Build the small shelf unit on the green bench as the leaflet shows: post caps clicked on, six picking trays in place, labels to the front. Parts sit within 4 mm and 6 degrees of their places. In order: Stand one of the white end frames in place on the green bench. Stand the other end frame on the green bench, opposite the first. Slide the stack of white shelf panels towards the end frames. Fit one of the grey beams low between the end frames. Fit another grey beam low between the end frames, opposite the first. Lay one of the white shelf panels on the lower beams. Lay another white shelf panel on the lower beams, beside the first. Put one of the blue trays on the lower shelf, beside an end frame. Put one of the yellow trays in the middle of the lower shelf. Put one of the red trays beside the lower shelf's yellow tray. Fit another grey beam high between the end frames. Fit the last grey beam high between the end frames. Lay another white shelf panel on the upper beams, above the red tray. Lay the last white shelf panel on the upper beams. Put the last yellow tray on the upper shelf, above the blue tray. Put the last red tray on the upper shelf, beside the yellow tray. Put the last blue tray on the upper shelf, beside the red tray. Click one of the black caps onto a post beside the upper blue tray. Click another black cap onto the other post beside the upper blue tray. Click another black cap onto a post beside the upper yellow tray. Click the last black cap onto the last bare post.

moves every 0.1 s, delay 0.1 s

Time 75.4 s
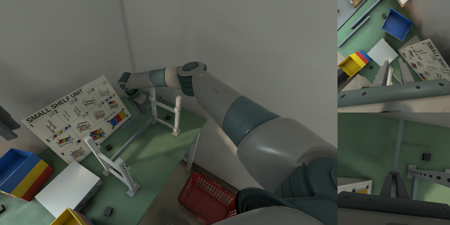C545 R461659414515597521582500443012e523566362 L381589320500600500456500590032e347523241 E474545

R502489499
R502477499
R501458499
R501442499e505465504
R501430499
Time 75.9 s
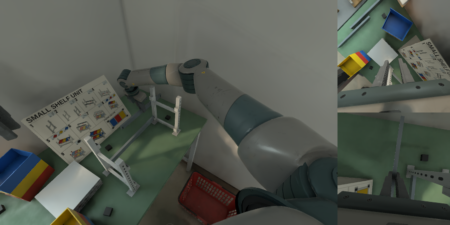C545 R461651414515597521582500443012e526560364 L381589320500600500456500590032e347523241 E474545

R502425499
R503425495 L502499499
R503425491
R505426483499500501500
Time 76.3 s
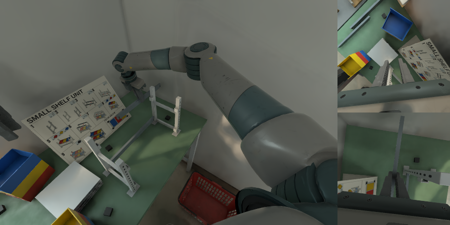C544 R461632414514597521582500443012e528550365 L381590320500600500456500590032e347524241 E474545

R507428476498500501500
R509430469496500502500
R510432465496499502500
R511434461495499502500
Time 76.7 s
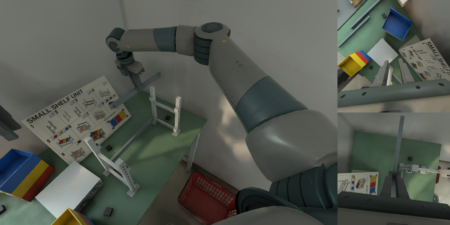C545 R463606406513597519582501443012e536533365 L381589320500600500456500590032e347523241 E474545

R512440457495499503500
R515458447494499503500
R517479439493499504500e530487499
R518504433493499504500
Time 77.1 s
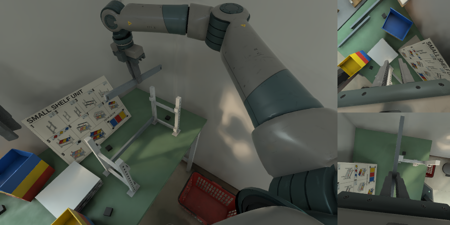C544 R466588392509598515583501444012e546525364 L381589320500600500456500590032e347524241 E474545

R518521432492499504500
R518534434492499504500
R517541436492499504500
R516545439493499504500
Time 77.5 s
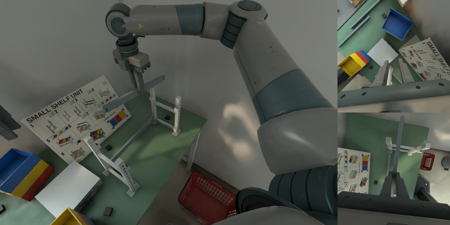C544 R472594371504600508584501445012e555528365 L381589320500600500456500590032e347523241 E474545

R515546443493499503500
R512541455495500503500
R508533469496500502500e507520503
R505520483
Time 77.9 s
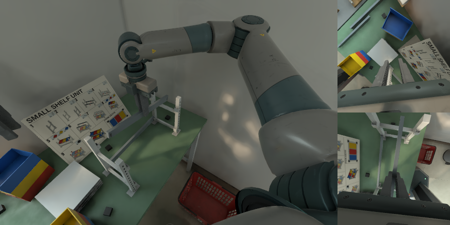C544 R476608354501600502584500446012e559536367 L381589320500600500456500590032e347523241 E474545

hold
hold
R501500498
hold
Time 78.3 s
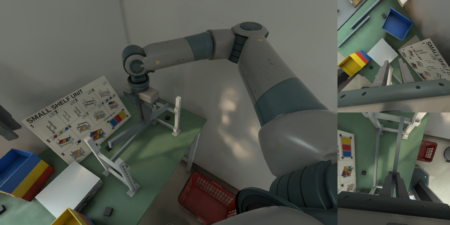C544 R477612352500600500584500446012e560538367 L381589320500600500456500590032e347523241 E474545

hold
R502504498
R503509497499499500500
R504520497
R505529497
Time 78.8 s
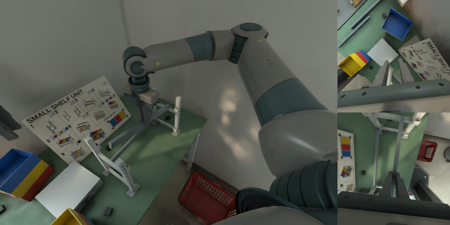C544 R477614351500600500584500446012e560540367 L381589320500600500456500590032e347523241 E474545

R505541497
R505550497
R505556497e499532502
R505557497
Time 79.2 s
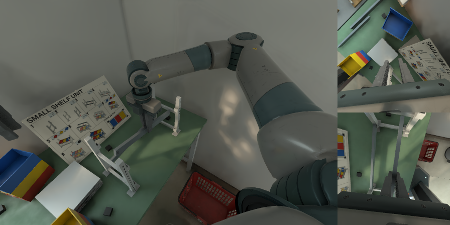C544 R478628351500600499585499447012e560549368 L381589320500600500456500590032e347524241 E474545

R507549495
R509539493
R513524491
R516512489
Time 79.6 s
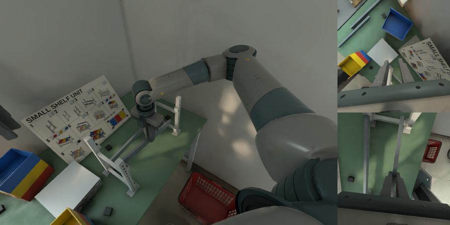C544 R480642350500600499585499447012e561555367 L381589320500600500456500590032e347523241 E474545

R518503488
R519501488501500500500
R514506491504500498500
R509512495507500496500
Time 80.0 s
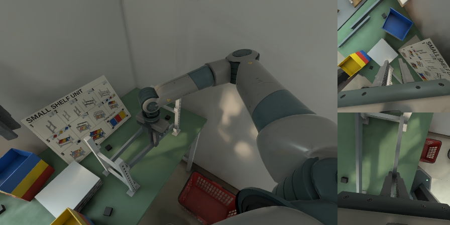C544 R485645346500600500585500447012e565558367 L381589320500600500456500590032e347523241 E474545

R504517498509500494500
R502518499510500493500
R501518500510500493500
R501516500510500494500
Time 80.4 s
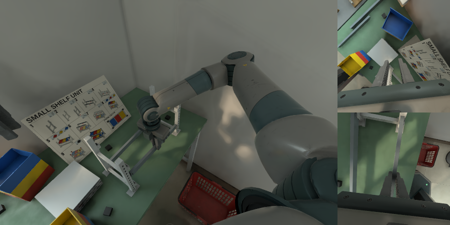C544 R487651345506599510585500447012e558560367 L381589320500600500456500590032e347523241 E474545

R501515500509500494500
R502513500508500495500
R501509499506500496500
Re489500500
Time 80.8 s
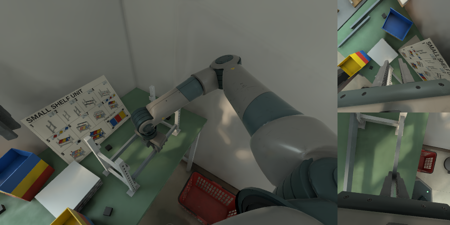C544 R487656346513597519584499447012e550563367 L381589320500600500456500590032e347523241 E474545

R501501499
hold
hold
hold
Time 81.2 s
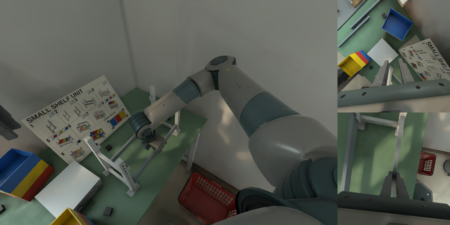C544 R487657346514597521585499447012e549563367 L381589320500600500456500590032e347523241 E474545

R501500499500500501500
hold
R501502499
R501504500
R501506500
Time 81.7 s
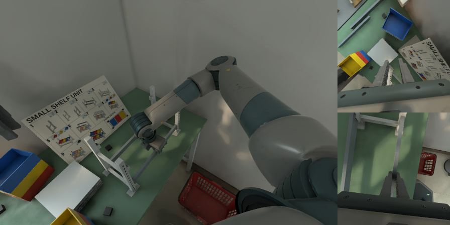C544 R487658345514597521584500446012e549564367 L381589320500600500456500590032e347523241 E474545

R500506500
R500507499
R500509499
R501510499
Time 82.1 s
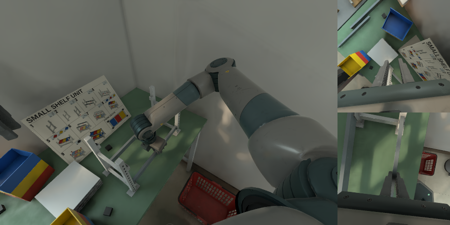C544 R487661346514597521585500447012e549566367 L381589320500600500456500590032e347523241 E474545

R501510499
R501507499
hold
hold
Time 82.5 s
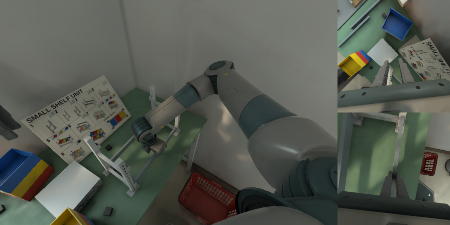C544 R487664346514597521584500446012e549567367 L381589320500600500456500590032e347523241 E474545

hold
R501500500
hold
R502500501
R502500502
hold
R502500502
hold
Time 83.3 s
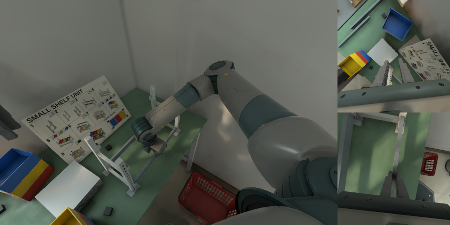C544 R487664346514597521585500447012e549567367 L381589320500600500456500590032e347523242 E474545

hold
hold
R502500501
R502500502
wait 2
R502500501
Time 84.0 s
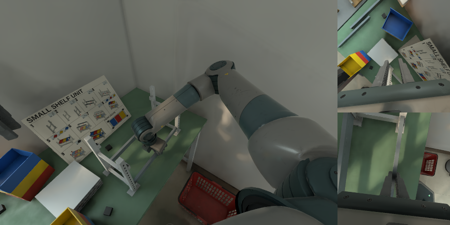C544 R487664346514597521585500447012e549567367 L381589320500600500456500590032e347523242 E474545

hold
hold
R501499500
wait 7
R501499500500500500520
hold
R501499499
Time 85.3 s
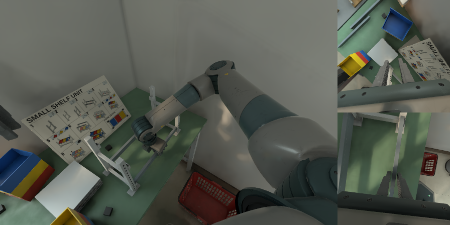C544 R487663347514597521585500447032e549567367 L381589320500600500456500590032e347523242 E474545

hold
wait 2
R501491500 L500508498500506500506
R501481500 L498517498501512499515
R500463500 L496529497501518499500
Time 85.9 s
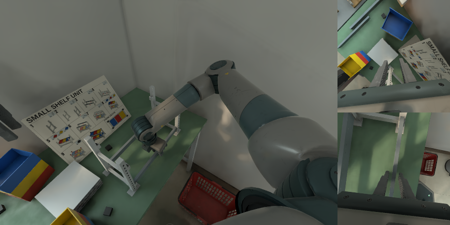C544 R487661346513597521585500447032e550566367 L380591320500600500460500592047e347525241 E474545

R497448498500499500497 L495535496501522499510
R489438496500495501500 L495540495501524499500
R481436493499489500497 L495541495500526498509
R470439490499483500500e479459500 L494541495500526498500
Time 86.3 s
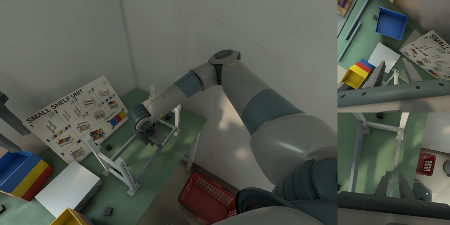C544 R484644346512597522587501451026e549555368 L378603319502600500485500599065e344532240 E474545

R462442488498480500497e472459498 L494541495500526498508e496521498
R457446485498478501500 L494542496500526498500
R456450483497477501496 L495541495500526498503
R457456482497476501500 L495542495500526498500
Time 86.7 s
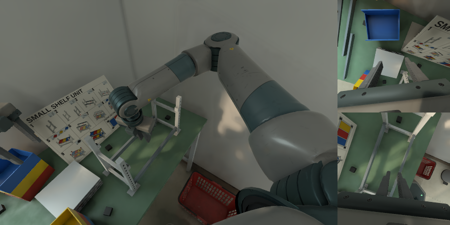C544 R472626342506597522596500472019e540542367 L376617317505600499515500599076e343539239 E474545

R458461481497476501497 L495541495500525498504
R458464480497475501500 L495542496500525499500
R459466477497475500496 L496543496500523499500
R461466475497475500500 L498549497500516499500e500523507
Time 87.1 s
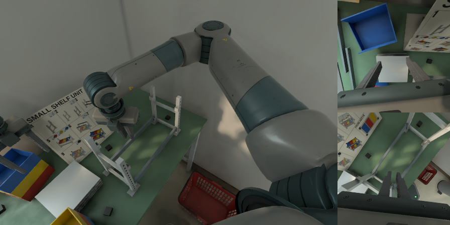C544 R458614335500598519600500500012e530535364 L374631316506600497542500591080e343547239 E474545

R463467473497475500497 L499554497e502523508
R464469472497476500500 L500551498
R466472470497476500500e469486487 L500541499
R468480468497476500500 L501524500
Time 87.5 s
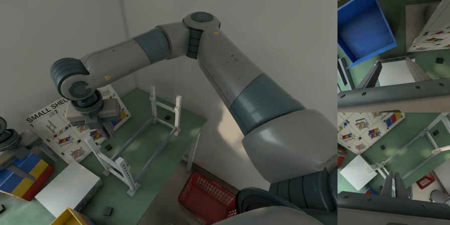C544 R445604327496599515596500527009e520530361 L374647316507600496548500588080e344553241 E474545

R469490466498475500500
R472504463498475500500
R473515462498475499491
R475524461497475499500
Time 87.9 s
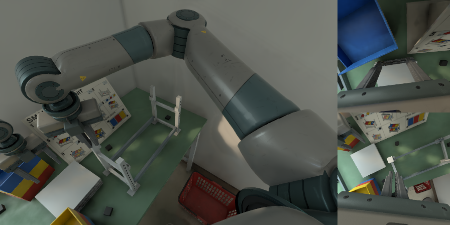C544 R435603316493599511585500552008e509530357 L374650316507600497548500588080e344555242 E474545

R476529460497476499500
R477534458497476499500
R478537457498476499500
R480540457498475499500
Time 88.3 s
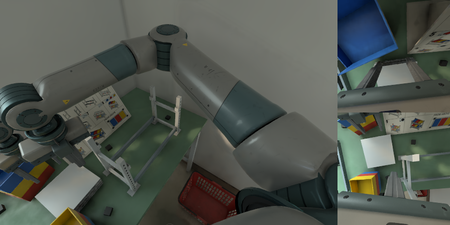C544 R427614302493600506568500573000e498539352 L374651316507600497548500588080e344555242 E474545

R483543461498476499500
R487550468499481499500
R491556476499488499500
R495562485
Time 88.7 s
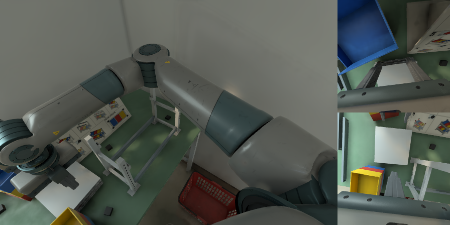C544 R422630292494600503550500587000e488550346 L374650316507600497548500588080e344555242 E474545

R498563492
R500554497
R501541499
R501524499
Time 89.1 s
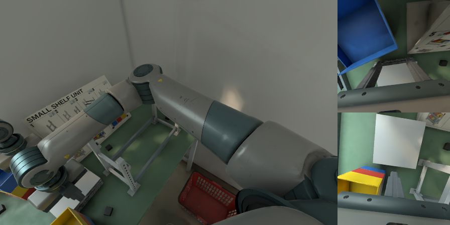C544 R421648290494600502548501588000e486562344 L374650316507600497548500588080e344555242 E474545

hold
hold
hold
hold
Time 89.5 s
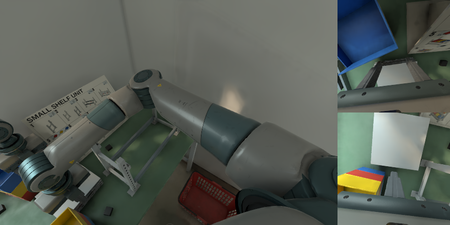C544 R422651290494600503548501588000e486564344 L374650316507600497548500588080e344555242 E474545

hold
hold
R502499500
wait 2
R501504501 L502505499
R501510501501499500500 L503511498500500501500
R500516501 L504518498
R500518501 L504520498
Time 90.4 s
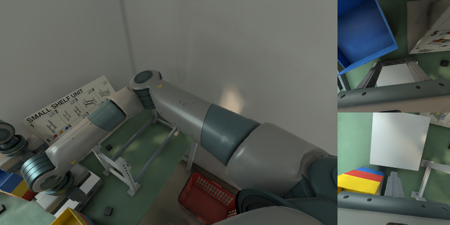C544 R421654290494600503548500588000e486565343 L374654315506600496548500588080e344556242 E474545

R499518501 L504519498
R500516501 L504516498
R498510501 L505511497
R496505503 L506505497
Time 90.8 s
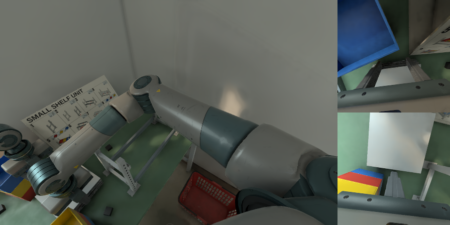C544 R421659291494600503547500588000e486569342 L375660315506600496548500588080e345559243 E474545

R495501503 L508501496
R494499503 L509498496
R495496503 L508495496
R495492503 L508492496
